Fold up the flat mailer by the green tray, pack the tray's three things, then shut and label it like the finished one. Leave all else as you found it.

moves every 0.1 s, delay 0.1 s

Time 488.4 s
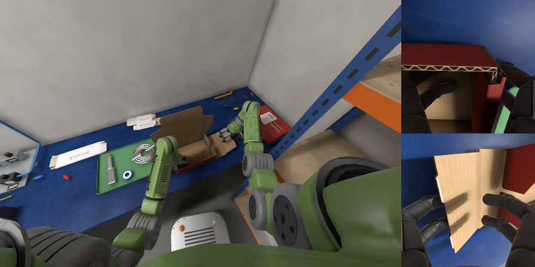C554 R541674365460590483417456465040t518471631i518528631m482528631r482472631e555618299 L467687324501600501408502461037t518527631i518473631m482474631r482527631e453640249 E490554

R483474491504500500500 Lt500499499i500499502
R479475490506500499500
R476477489507500498500
R474480489508500498500r500501499 Li500500502m500497501
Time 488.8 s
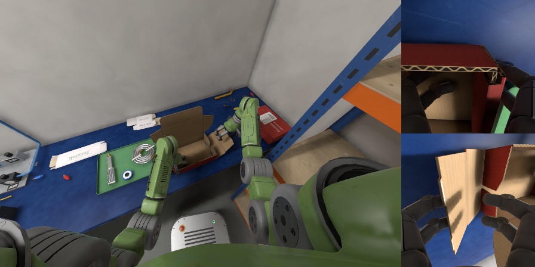C554 R534664362461591490416460462040t518472630i518528631m482528631r482471631e552619293 L467687324501600501408502461037t518526630i518473631m482474631r482527630e453640249 E490554

R472484488509500497500t500501500 Lr500498500
R471489488509501496500
R471493488508501495500
R470496488508501493500t500500501r500501500 Lt500499500
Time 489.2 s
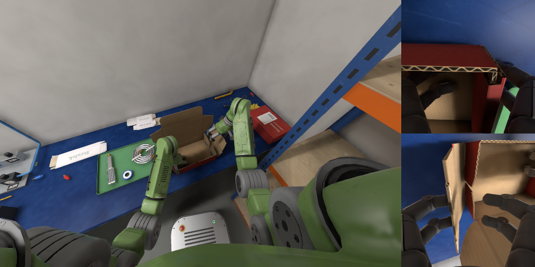C554 R520658357467594505414472458039t518472630i518528631m482528631r482472630e546624281 L467687324501600501408502461037t518526630i518473631m482473630r482526631e454640250 E490554

R469500488507502491500 Li500501502m500498502
R468505487506503489500
R467509487506503488500
R471512489505503489500
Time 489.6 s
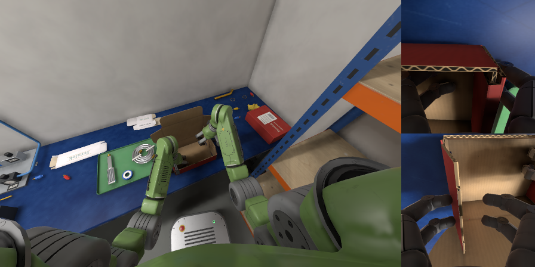C554 R507659352484597516409491459042t518470632i518528631m482528631r482472630e540627275 L467687324501600501408502461037t518526631i518473631m482474631r482526631e454640250 E490554

R476514490502502491500t500502499 Lr500498499
R480517492497501494500 Li500502502
R485520494493500496500t500504499
R490523495492500495500t500503499r500499501
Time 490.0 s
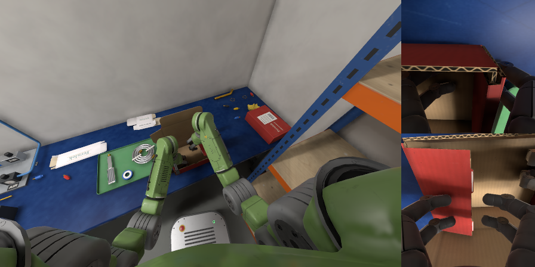C554 R500666349494599515408500461041t518471631i518528631m482528631r482473630e537628274 L467687324501600501408502461037t518526631i518473631m482474631r482526631e454640250 E490554

R494525497492501493500
R499525499494501492500t500501500 Lm500498502
R503522500496500492500 Li500503502
R503514500
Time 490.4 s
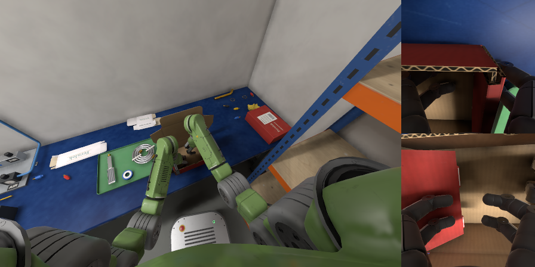C554 R498677348507600504408508461038t518473630i518528631m482528631r482472631e532627280 L467687324501600501408502461037t518526631i518473631m482473631r482526631e454640250 E490554

Rt500500501
R502502500500500501500t500499501
R501501499 Lm500499502
Rt500498501
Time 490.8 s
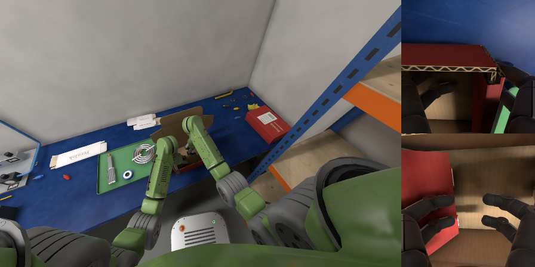C554 R499678348509600504408509461038t518474630i518528631m482528631r482472631e532627280 L467687324502600501408502461036t518526631i518473631m482473631r482526631e454640250 E490554

R503496501 Lm500499501
R512478504499500503500t500498501 Li500503501
R520461507497500506500t500497501
R524458507494500511500t500497501
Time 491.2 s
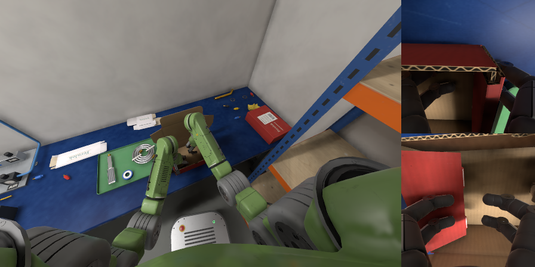C554 R502671349506600502408507461039t518473631i518528631m482528631r482472631e533626281 L467687324502600501408502461036t518526631i518474631m482473631r482526630e454640250 E491554

R526464506491500514500t500499500
R528472505489500515500e518475513 Le500502499
R532479506489501515500e519471513 Le500503499
R541487508490501513500t500501500e522469514 Le500503499
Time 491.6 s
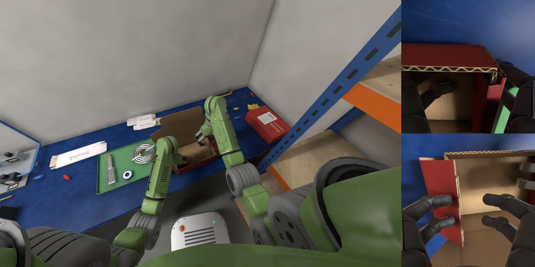C554 R514657352482598487409479463040t518471631i518528631m482528631r482472631e541614287 L467687324501600501408502461036t518526631i518474630m482474630r482526630e454641250 E490554

R549493510491501511500e523470517 Le500503499
R551498510490501510500 Li500501502m500500502
R548506508490502511500
R536522504489502512500
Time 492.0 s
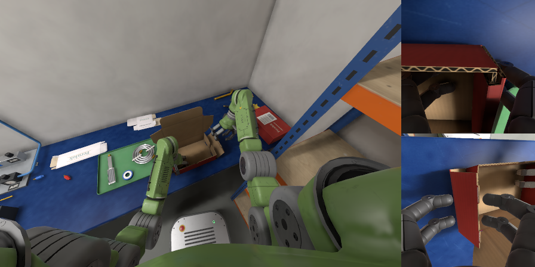C554 R533656355468591475414461468040t518472631i518528631m482528631r482472631e549605293 L467688324501600501408502461035t518526631i518474630m482474630r482526630e454642250 E490554

R523532500489502511500
R511521499494502506500 Lr500498500
hold
hold
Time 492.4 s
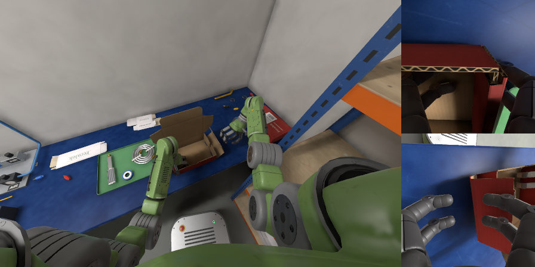C554 R541665355455582465419446477039t518472631i518528631m482528631r482472631e557605301 L467688324501600501408501461035t518526631i518475630m482474630r482527631e453642249 E490554

Li500500502
R499500499500500500500 Li500500501
Li500499501
R491508497498500501500 Lr500498499
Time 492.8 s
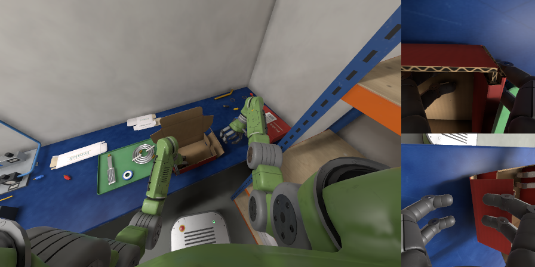C554 R541665355455582465419446477039t518472631i518528631m482528631r482472631e557606301 L467688324501600501408501461035t518526631i518475630m482474631r482526631e454642249 E490554

R477520494496500503500
R471523491496500503500
R475516491498500501500
R479508491
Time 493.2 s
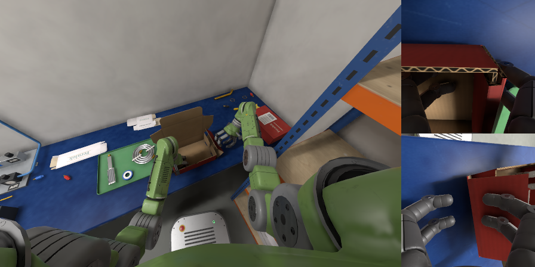C554 R531673352452579461421442479039t518472631i518528631m482527629r482472631e553612301 L467688324501600501408501461035t518526631i518475630m482474630r482526631e454642249 E490554

R481504491
R483500491m500502503 Li500499502
R484497491m500505505
R484497491499499498500m500506506 Li500498502
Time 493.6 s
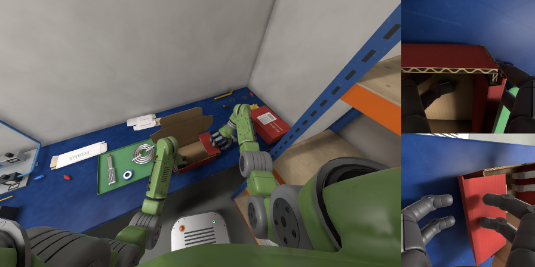C554 R524672350452579462421442479039t518472631i518528631m482526628r482472631e551614297 L467688324501600501408501461035t518526631i518475630m482474630r482526631e453642250 E490554

R483497491500499497500m500505505
R482497491502499495500
R481498491503498493500
R485501492505498490500
